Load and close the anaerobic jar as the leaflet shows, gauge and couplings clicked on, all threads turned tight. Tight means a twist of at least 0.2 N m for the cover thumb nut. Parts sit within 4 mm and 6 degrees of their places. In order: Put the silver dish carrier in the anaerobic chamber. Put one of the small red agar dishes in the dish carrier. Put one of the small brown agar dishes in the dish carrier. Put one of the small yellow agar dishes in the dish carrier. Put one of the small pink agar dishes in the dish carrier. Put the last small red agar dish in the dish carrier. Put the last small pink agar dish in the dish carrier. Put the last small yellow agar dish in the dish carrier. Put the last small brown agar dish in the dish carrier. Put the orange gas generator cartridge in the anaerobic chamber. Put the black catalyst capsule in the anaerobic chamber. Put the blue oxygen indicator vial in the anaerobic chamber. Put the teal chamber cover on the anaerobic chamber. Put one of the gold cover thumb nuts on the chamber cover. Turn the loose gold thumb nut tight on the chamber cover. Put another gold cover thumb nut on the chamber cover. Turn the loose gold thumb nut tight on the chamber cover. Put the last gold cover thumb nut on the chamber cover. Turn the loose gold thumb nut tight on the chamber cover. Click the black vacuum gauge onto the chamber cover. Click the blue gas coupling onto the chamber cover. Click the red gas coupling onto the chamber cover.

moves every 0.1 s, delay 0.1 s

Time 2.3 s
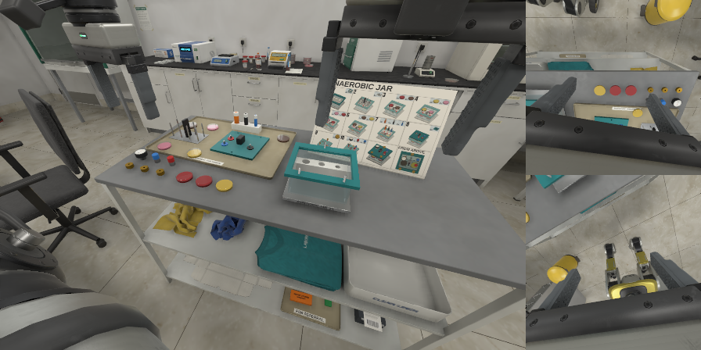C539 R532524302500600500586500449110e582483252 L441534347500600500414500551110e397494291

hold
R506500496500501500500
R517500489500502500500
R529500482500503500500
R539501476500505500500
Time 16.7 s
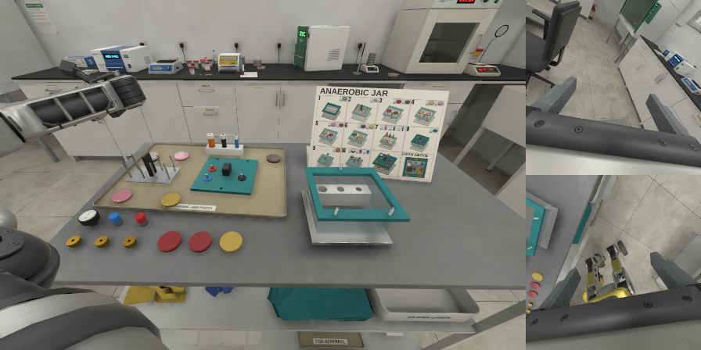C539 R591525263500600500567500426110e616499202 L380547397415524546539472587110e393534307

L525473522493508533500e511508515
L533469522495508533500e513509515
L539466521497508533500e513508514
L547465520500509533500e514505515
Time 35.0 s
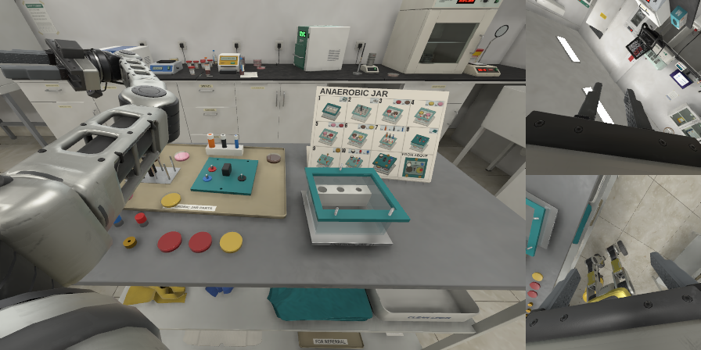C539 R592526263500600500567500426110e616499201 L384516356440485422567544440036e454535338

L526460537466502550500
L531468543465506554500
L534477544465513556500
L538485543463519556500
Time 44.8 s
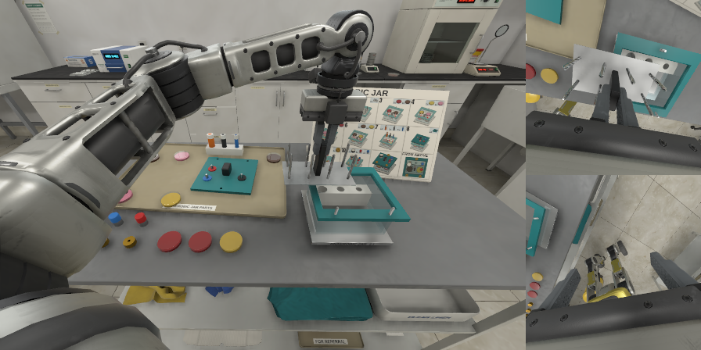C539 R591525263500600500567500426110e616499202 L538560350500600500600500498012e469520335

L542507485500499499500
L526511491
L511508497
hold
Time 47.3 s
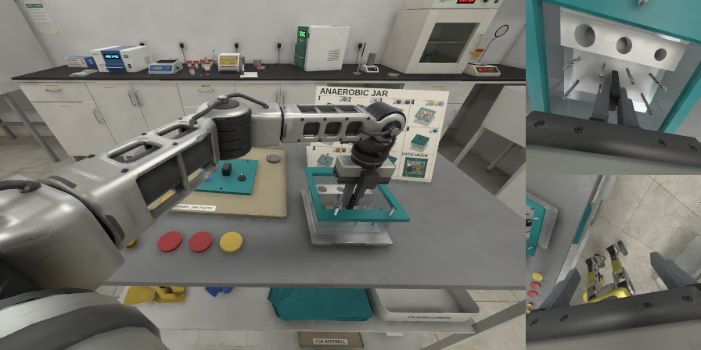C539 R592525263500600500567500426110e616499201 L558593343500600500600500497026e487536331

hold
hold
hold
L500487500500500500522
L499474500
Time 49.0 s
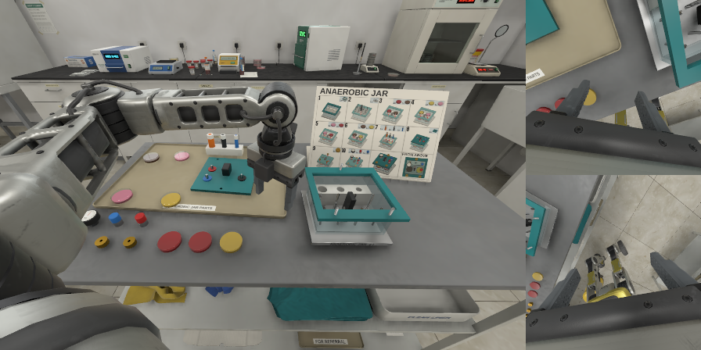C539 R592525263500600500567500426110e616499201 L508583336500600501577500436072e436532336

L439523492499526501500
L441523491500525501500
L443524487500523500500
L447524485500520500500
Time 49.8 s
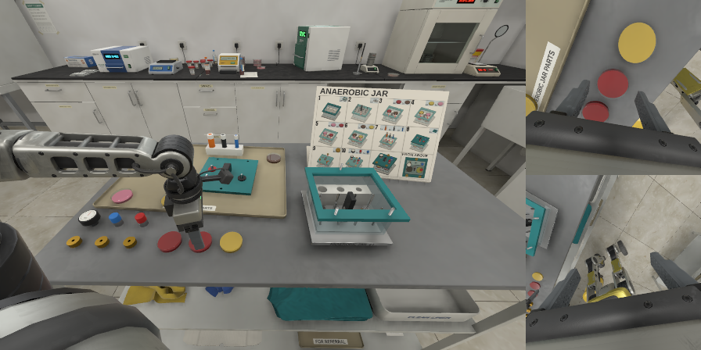C539 R592525263500600500567500426110e616499201 L463603327500600500523500403072e395535309

hold
hold
L500510501
L499520501499500500500
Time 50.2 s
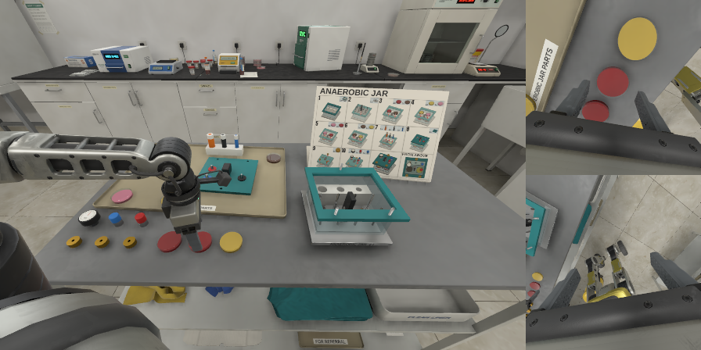C539 R592525263500600500567500426110e616499201 L462603327500600500523500403072e394535307

L499521500
L500515500
L500508500
hold
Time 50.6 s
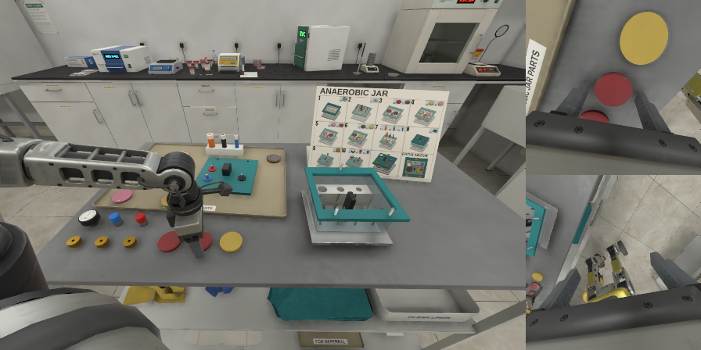C539 R592525263500600500567500426110e616499201 L462611327500600499523499403072e395536309

hold
hold
L500500500500500500484
hold
hold
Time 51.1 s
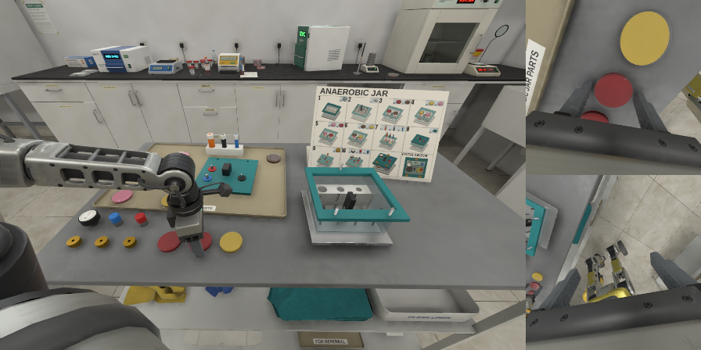C539 R592525263500600500567500426110e616499201 L462612327500600499523499403057e395536309

hold
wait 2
L502489501500500500497
L506479502
L518472507500501500500
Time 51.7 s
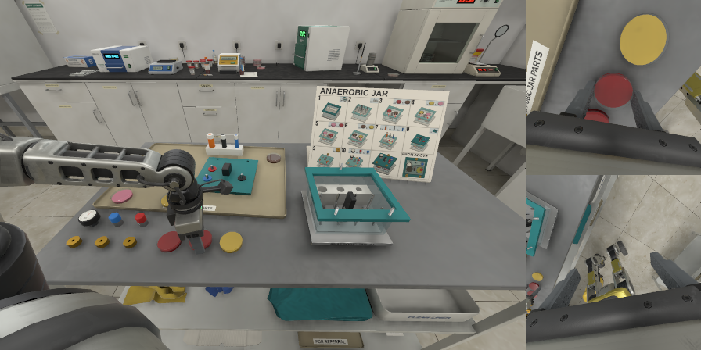C539 R592525263500600500567500426110e616499201 L463608328500600499523499403057e395536309

L532470513500503500500
L544470516500504500500e535498537
L550472515500504500500
L553472513501505500500
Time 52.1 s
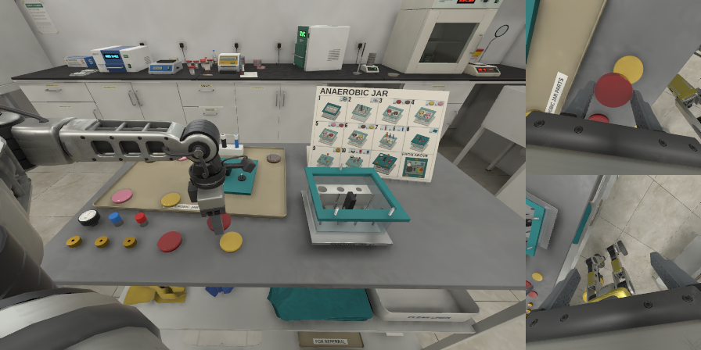C539 R592525263500600500567500426110e616499201 L478596333500600500519500402057e404536319

L555474509500505500500
L556475507500505500500
L556476506500505500500
L557478506500506500500
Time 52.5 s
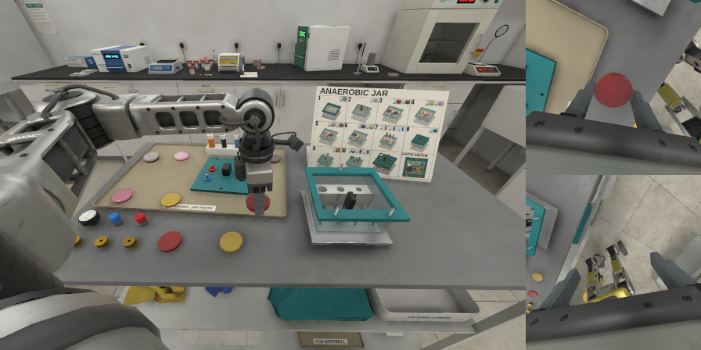C539 R591525263500600500567500426110e616499201 L502584337500600499511499401057e427533333

L558481507501506500500
L559486509501505499500
L559491510501504499500
L556500510500504500500
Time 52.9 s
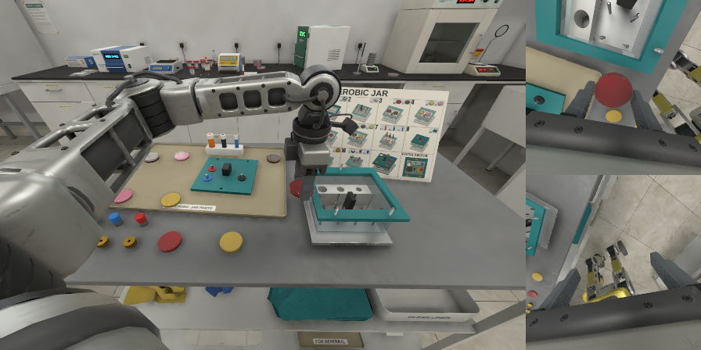C539 R591525263500600500567500426110e616499202 L527577340500600500504500400057e453530338

L549510509500504500500
L532519506501503499500
L516522504501502499500
L505515503
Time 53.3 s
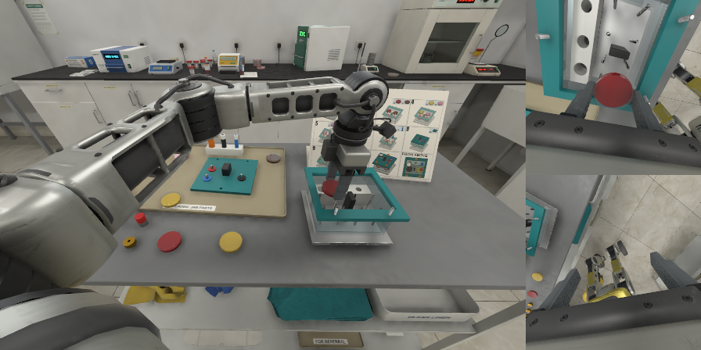C539 R591525263500600500567500426110e616499202 L545581342499600500499500400057e473531336

L501506501
hold
hold
L499511501
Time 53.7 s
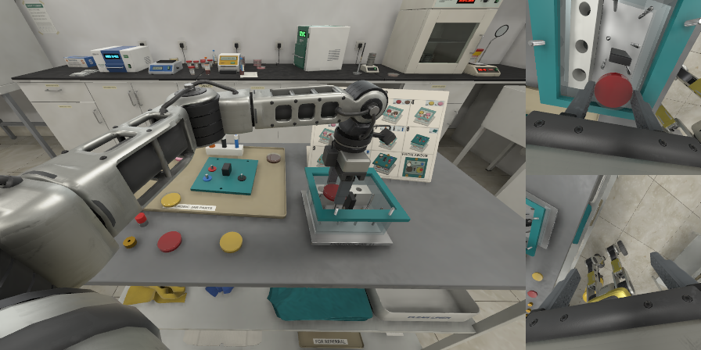C539 R592525263500600500567500426110e616499202 L546584343500600500498500400057e474533335

L499523501
L500531500
L500533500e499514499
L500533500e501511499
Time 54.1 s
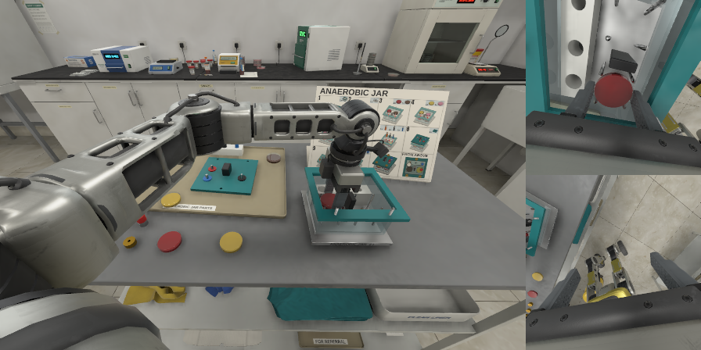C539 R592525263500600500567500426110e616499201 L546594343500600500498500400057e474537335

L500530500500500499500e500512499
L500523500
L500514500
L500507499
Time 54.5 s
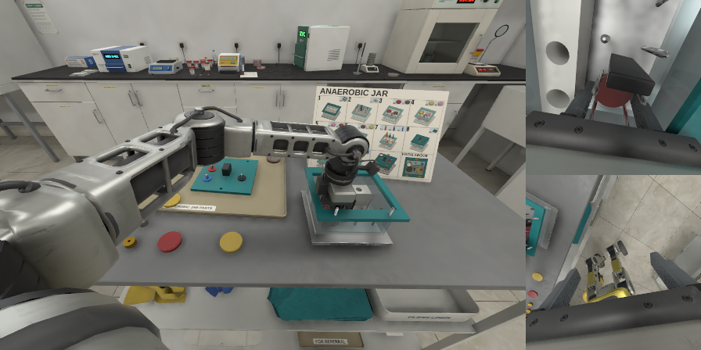C539 R592525263500600500567500426110e616499201 L546606343500600500498500400057e474542335

hold
L500501500
hold
L500501500500500500506
hold
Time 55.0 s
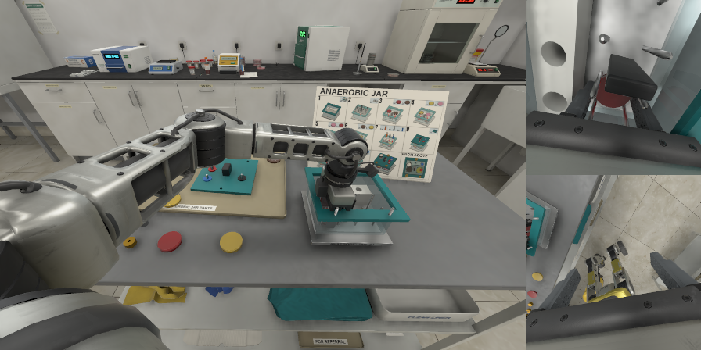C539 R592525263500600500567500426110e616499202 L546607343501600500498500400059e474543335

hold
hold
L500488500
L500475500
L500460501500500500500
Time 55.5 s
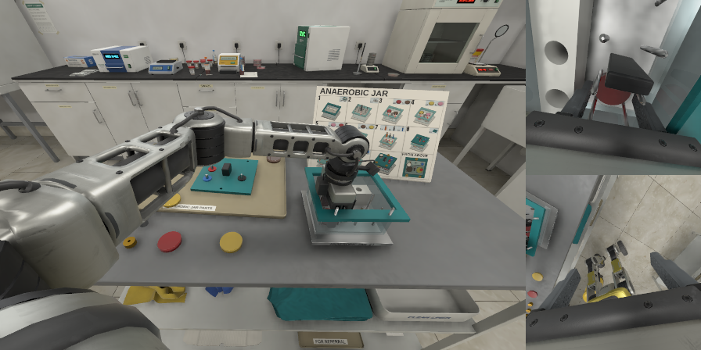C539 R592525263500600500567500426110e616499201 L546603343501600500498500400063e474542335

L500450500
L500445500
L500447500
L500456500
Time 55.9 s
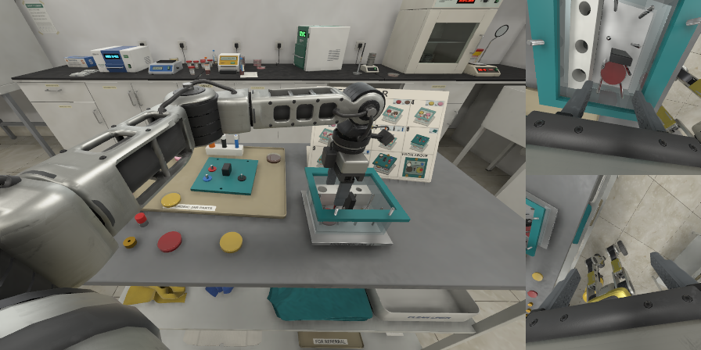C539 R592525263500600500567500426110e616499201 L546582343501600500498500400063e474532335

L500467500
L500483500
hold
hold
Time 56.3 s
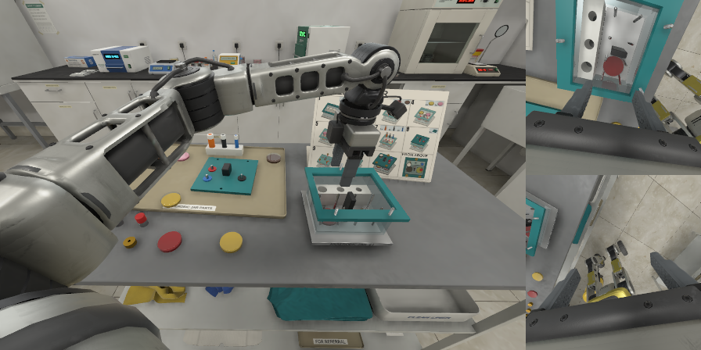C539 R592525263500600500567500426110e616499202 L546570343500600500498500400063e474525335

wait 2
L500500500 B500500497
B500500489
B500500477
L501500499 B500500465
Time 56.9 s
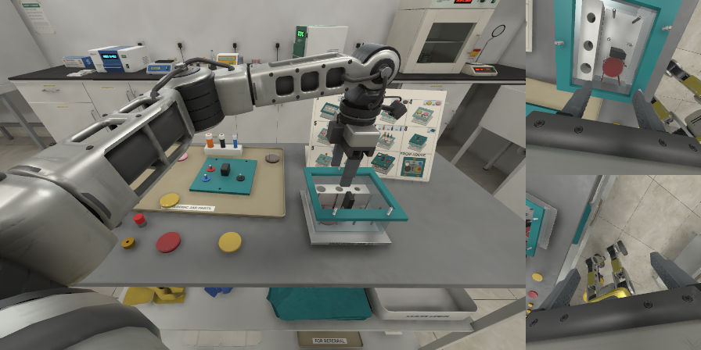C539 R592525263500600500567500426110e616499201 L546570343500600500498500400063e475525335

R501500499 B500500454
B500500444
R500500499 L501500500 B500500436
R500500499 L501500500500501500500 B500500430
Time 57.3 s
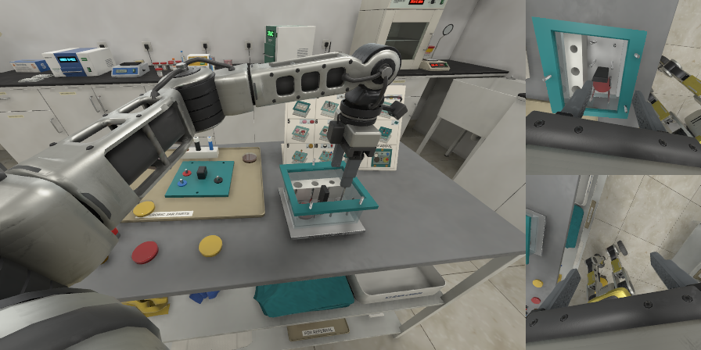C539 R592525263500600500567500426110e615499198 L546570343500600500498500400063e477525335

B500500426
L500500499 B500500424
B500500424
B500500425
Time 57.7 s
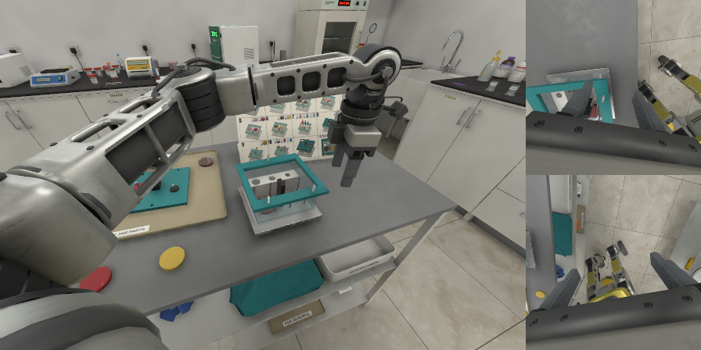C539 R592525263500600500567500426110e615499198 L546570343500600500497500400063e478525335

B500500429
B500500436
B500500444
B500500453
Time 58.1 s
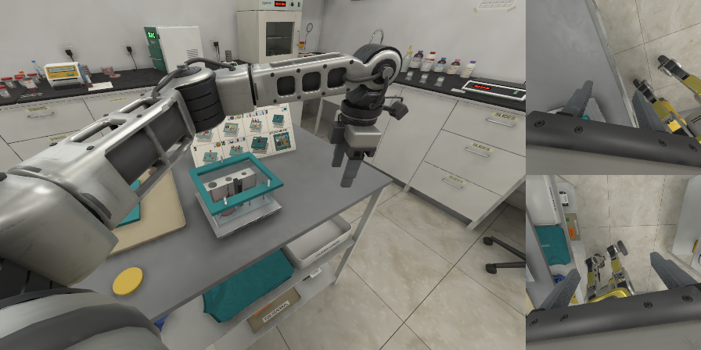C539 R592525263500600500567500426110e616499201 L546570343500600500497500400063e475525335

B500500464
L499500501 B500500475
R499500501 B500500487
R499500502 L498500501500499500500
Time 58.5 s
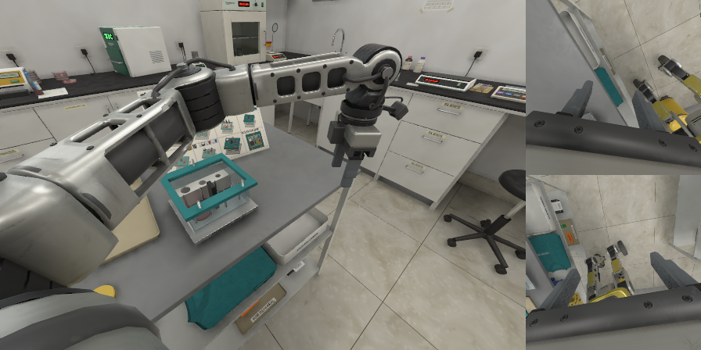C539 R592525263500600500567500426110e616499201 L546570343500600500497500400063e475525335

hold
hold
hold
L498500500500500500509
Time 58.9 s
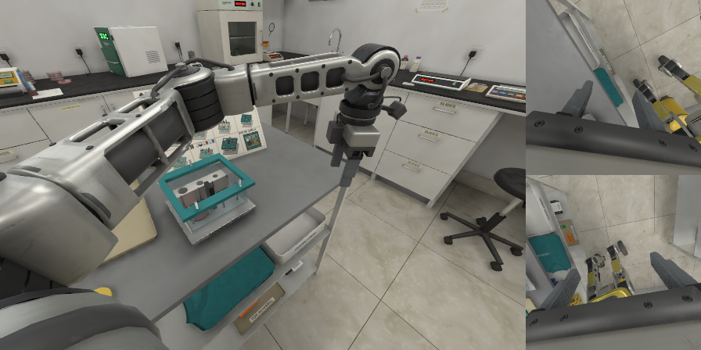C539 R591525263500600500567500426110e616499202 L546570343500600500498500400063e475525335

L487501503
L473503507
L457503511
L445501514
